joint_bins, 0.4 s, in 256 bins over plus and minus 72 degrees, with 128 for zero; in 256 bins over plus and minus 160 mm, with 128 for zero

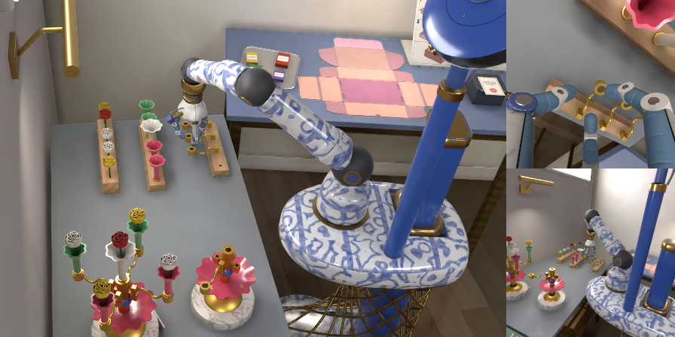R joints 8 51 -46 85 40 61 13, 484 -318 127, -1 0 -100, 23 -97 -1, 40, tips 0 -28 146, 24 14 146, -24 14 147. Torso joints 582. Base. Camera 499 1289 1489, -10 -73 -68, -99 5 10

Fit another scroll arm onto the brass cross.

135 137 130 122 134 126 125 71 128 128 128 128 128 128 128 128 128 128 128 128 128
